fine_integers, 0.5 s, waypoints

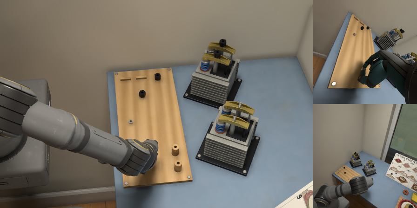R 415 -50 27, 0 0 -100, 50 87 0, 2, tips 14 27 90, 16 47 92, 5 37 55. Base. Camera 355 -720 1071, 8 64 -77, 99 -12 0
41515,-5040,2659,8108,30341,-23,191,1409,2744,9006,1589,4736,9209,530,3653,5454,0,0,0

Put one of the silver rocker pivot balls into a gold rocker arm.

57102,-867,14383,12695,28757,31,0,1551,3114,8894,1641,4352,9038,528,3654,5444,1,5,0
